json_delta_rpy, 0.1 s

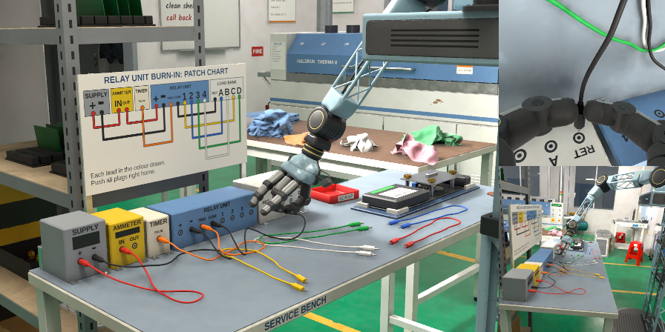R 759 -84 49, 26 36 -90, -12 93 34, 4, tips 0 -16 158, 30 106 172, 0 12 160, -30 94 176. Base. Camera -629 1091 571, 78 -59 -21, -61 -79 -1

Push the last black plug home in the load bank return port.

{"arm": {"position": {"x": 3.6, "y": 1.1, "z": 0.8}, "grip": 0.00}}
